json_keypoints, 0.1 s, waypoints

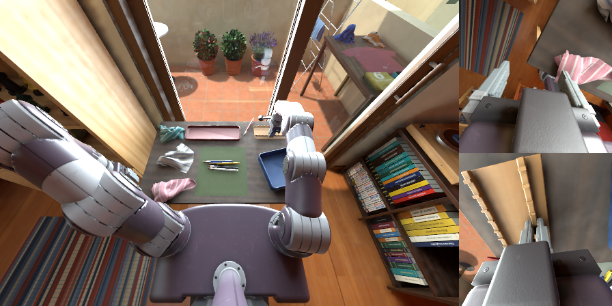R 621 -258 24, 5 0 -100, -100 0 -5, 10. L 262 462 131, 0 1 -100, 30 -95 0, 94. Base. Head 0 57. Camera 13 1 765, 54 0 -84, 0 -100 0
{"right": {"points": [615.0, -258.8, 143.4, 635.8, -258.2, 24.3, 606.2, -258.3, 22.8]}, "left": {"points": [262.0, 461.6, 251.4, 279.1, 407.9, 131.1, 244.9, 516.6, 131.7]}, "base": [0.0, 0.0, 0.000], "head": [0.000, 1.001]}

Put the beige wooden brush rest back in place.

{"right": {"points": [612.9, -259.5, 141.8, 634.1, -258.9, 22.9, 607.5, -259.0, 21.2]}, "left": {"points": [261.9, 462.5, 251.3, 279.0, 408.8, 131.0, 244.8, 517.5, 131.6]}, "base": [-0.1, 0.0, 0.000], "head": [-0.002, 1.001]}
